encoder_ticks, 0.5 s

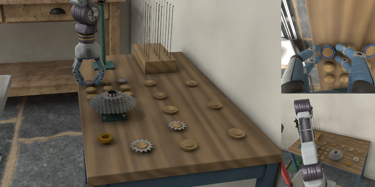R joints -35 34 124 -1 22 37, 676 254 22, 0 0 -100, 100 -3 0, 39, tips 19 -27 147, 18 28 146, -18 28 147, -18 -28 146. Torso joints 320. Base. Camera 599 -937 519, 20 88 -42, 98 -22 1
1652,2437,3462,2041,2294,2469,39,19,-27,147,18,28,146,-18,28,147,-18,-28,146,320,0,0,2048

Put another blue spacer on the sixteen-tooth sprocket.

1652,2436,3463,2041,2294,2469,28,19,-21,147,18,23,146,-18,21,147,-18,-22,146,320,0,0,2048
